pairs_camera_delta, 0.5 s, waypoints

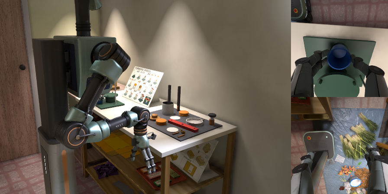R -18 307 1141, 3 97 22, 60 16 -78, 126, tips 0 -75 146, 12 74 147, -12 74 147. L -373 7 1998, -1 96 27, -58 -22 78, 49, tips 0 34 145, 12 -32 146, -12 -33 146. Base. Camera 1426, 1 -96 -27

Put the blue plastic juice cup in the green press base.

R: position x=+0 y=+0 z=+0 rotation rx=+0.2 ry=+0.0 rz=+0.1 thumb thumb_x=+0 thumb_y=+0 thumb_z=+0 index index_x=+0 index_y=+0 index_z=+0 middle middle_x=+0 middle_y=+0 middle_z=+0 | L: position x=+0 y=+0 z=+0 rotation rx=+0.2 ry=-0.4 rz=-0.2 grip=+10 thumb thumb_x=+0 thumb_y=+5 thumb_z=+0 index index_x=+0 index_y=-6 index_z=+0 middle middle_x=+0 middle_y=-4 middle_z=+0 | base forward=+0 left=+0 turn_left=+0.0
